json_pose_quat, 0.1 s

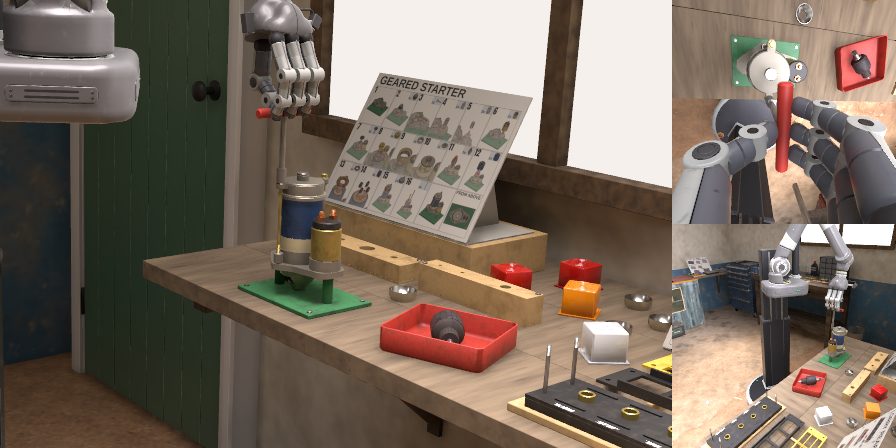R 399 234 1134, 13 -19 -97, 54 -81 23, 9, tips 0 -18 175, 30 15 178, 0 15 178, -30 15 178. Base. Camera 200 -1597 1382, 15 96 -23, 99 -15 5
{"arm": {"position": [0.399, 0.234, 1.134], "rotation": [0.109, 0.950, 0.290, 0.033], "gripper": 0.009, "thumb": [0.000, -0.018, 0.175], "index": [0.030, 0.015, 0.178], "middle": [0.000, 0.015, 0.178], "ring": [-0.030, 0.015, 0.178]}, "base": [0.000, 0.000, 0.000]}

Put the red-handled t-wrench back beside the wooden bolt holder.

{"arm": {"position": [0.400, 0.234, 1.144], "rotation": [0.125, 0.944, 0.304, 0.043], "gripper": 0.000, "thumb": [0.000, 0.008, 0.163], "index": [0.030, 0.000, 0.172], "middle": [0.000, 0.001, 0.172], "ring": [-0.030, 0.000, 0.172]}}
